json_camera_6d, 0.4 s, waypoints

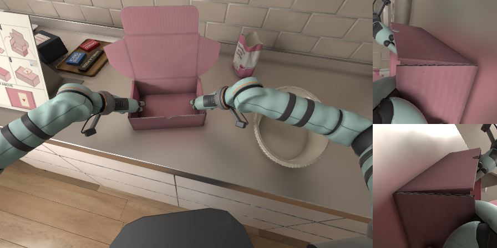R 51 -66 598, -4 -7 100, -100 4 -4, 3, tips 12 32 103, 16 48 104, 4 49 104. L -177 -56 587, -7 -6 100, -99 8 -6, 6, tips 14 -33 103, 18 -51 105, 4 -52 105. Base. Head -7 50. Camera 485, 1 -56 -83
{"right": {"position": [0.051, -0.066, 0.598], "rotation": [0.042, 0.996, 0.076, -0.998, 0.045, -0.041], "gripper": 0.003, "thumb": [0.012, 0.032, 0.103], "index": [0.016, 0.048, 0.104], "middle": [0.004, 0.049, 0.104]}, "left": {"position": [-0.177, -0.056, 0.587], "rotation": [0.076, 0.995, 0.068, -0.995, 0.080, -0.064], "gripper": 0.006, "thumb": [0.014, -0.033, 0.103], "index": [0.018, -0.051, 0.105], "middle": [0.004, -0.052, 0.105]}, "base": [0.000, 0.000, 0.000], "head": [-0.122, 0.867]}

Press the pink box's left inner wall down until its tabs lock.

{"right": {"position": [0.053, -0.064, 0.606], "rotation": [0.046, 0.994, 0.103, -0.997, 0.052, -0.054], "gripper": 0.000, "thumb": [0.017, 0.062, 0.086], "index": [0.017, 0.029, 0.095], "middle": [0.004, 0.040, 0.099]}, "left": {"position": [-0.179, -0.047, 0.601], "rotation": [0.066, 0.993, 0.098, -0.996, 0.072, -0.057], "gripper": 0.000, "thumb": [0.014, -0.040, 0.101], "index": [0.017, -0.044, 0.102], "middle": [0.004, -0.048, 0.104]}, "base": [0.000, 0.000, 0.000], "head": [-0.122, 0.867]}
